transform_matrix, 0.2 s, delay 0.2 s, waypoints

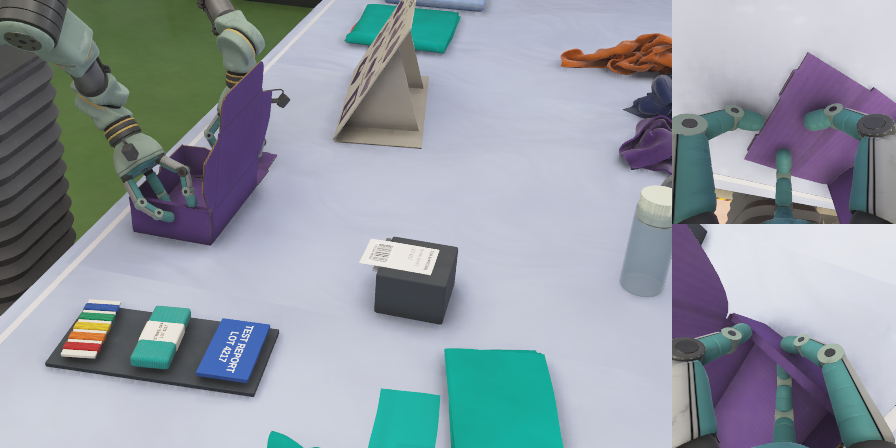R 543 -116 850, 62 -27 -74, -77 -6 -63, 32, tips 0 -47 145, 9 -1 145, -13 8 145. L 542 232 802, 0 -9 -100, 86 -51 5, 46, tips 0 31 133, 27 -16 132, -27 -16 132. Base. Camera 1157 -1378 1656, -21 83 -51, 97 26 3
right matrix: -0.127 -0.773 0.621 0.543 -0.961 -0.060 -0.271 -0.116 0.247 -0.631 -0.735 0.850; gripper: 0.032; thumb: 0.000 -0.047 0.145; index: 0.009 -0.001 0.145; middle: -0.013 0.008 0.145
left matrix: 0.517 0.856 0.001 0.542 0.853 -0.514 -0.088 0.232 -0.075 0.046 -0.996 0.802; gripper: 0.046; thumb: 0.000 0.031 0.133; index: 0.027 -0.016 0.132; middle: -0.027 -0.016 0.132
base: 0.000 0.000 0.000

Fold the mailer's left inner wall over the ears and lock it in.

right matrix: -0.110 -0.787 0.607 0.545 -0.962 -0.071 -0.265 -0.117 0.252 -0.613 -0.749 0.844; gripper: 0.018; thumb: 0.000 -0.040 0.145; index: -0.004 -0.003 0.138; middle: -0.009 0.009 0.143
left matrix: 0.517 0.856 0.001 0.542 0.850 -0.513 -0.124 0.224 -0.106 0.065 -0.992 0.802; gripper: 0.030; thumb: 0.000 0.027 0.131; index: 0.019 -0.012 0.129; middle: -0.019 -0.011 0.129
